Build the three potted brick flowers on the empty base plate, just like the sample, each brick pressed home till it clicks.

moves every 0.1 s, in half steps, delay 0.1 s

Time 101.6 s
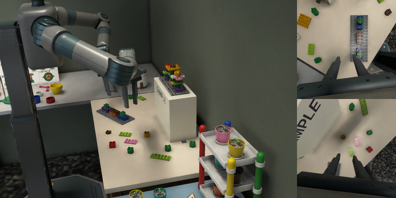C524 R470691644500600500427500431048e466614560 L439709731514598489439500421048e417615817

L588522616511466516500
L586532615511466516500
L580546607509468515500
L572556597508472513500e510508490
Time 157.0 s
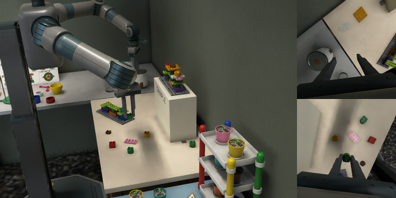C524 R466707646500600500407500463030e468620564 L472691774500600500477500403080e412592825

R422494632500478502500e556540650
R422494632500478502500
R422496632500478500500
R424496632502478500500
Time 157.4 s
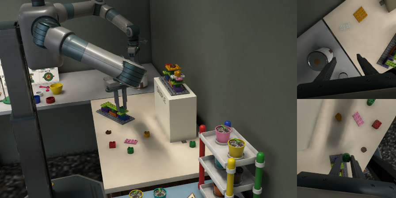C524 R454706667500600500412500452030e477626587 L472691774500600500477500403080e412592825

R424498632502480500500
R424500632502480500500
R422504632500480500500
R424510632500480500500
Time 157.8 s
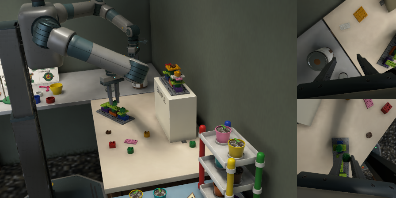C524 R443706688500600500418500442030e480633613 L472691774500600500477500403080e412592825

R426518627502482500500
R434528616502484500500
R449536587502488500500
R465538555502492500500
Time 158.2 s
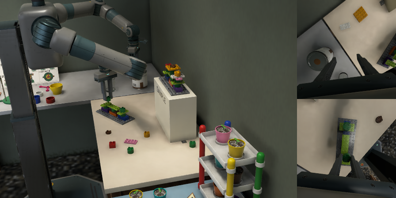C524 R431709709500600500425500434030e476638638 L472691774500600500477500403080e412592825

R482528526
R494516509502498500500
hold
R498500498
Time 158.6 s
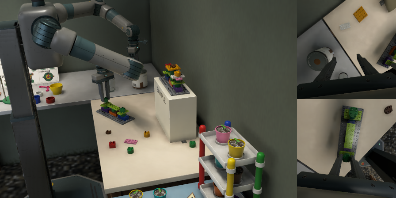C524 R427714716500600500427500432030e473642645 L472691774500600500477500403080e412592825

hold
hold
hold
hold
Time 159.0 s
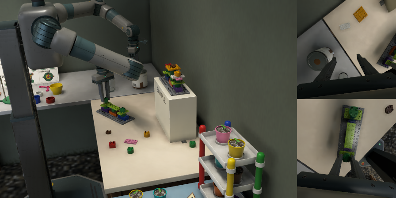C524 R427714716500600500427500431030e473642645 L472691774500600500477500403080e412592825

R499498496
R499498494
hold
hold
hold
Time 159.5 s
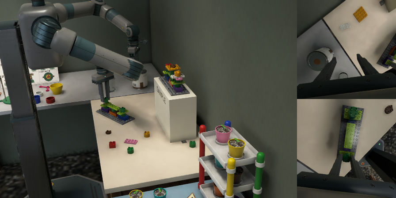C524 R427714716500600500427500431030e473642645 L472691774500600500477500403080e412592825

hold
R500508498500502500500
R500514498500506500500
R498518498
R498516498
R500512498
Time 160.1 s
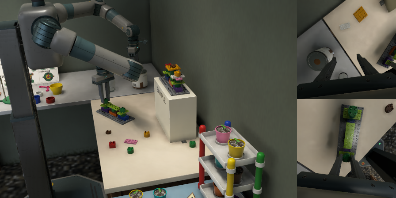C524 R427716716500600500426500433030e472643644 L472691774500600500477500403080e412592825

R500510498
R500514498
R500522498
R500522498
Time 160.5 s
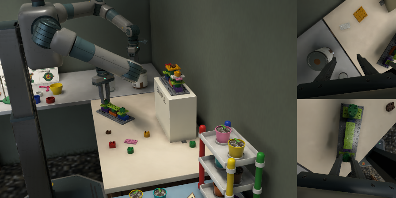C524 R427717716500600500426500433030e472644644 L472691774500600500477500403080e412592825

hold
R500508498
R500502498
R500500498
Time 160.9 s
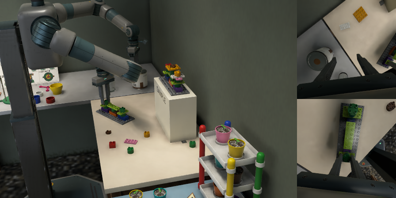C524 R427718716500600500426500433030e472644644 L472691774500600500477500403080e412592825

hold
hold
hold
R497500496500500500518
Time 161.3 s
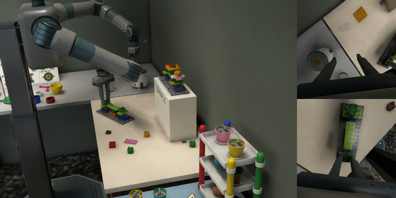C524 R427718716500600500426500433030e472644644 L472691774500600500477500403080e412592825

hold
R498498498
R500492498
R500482498
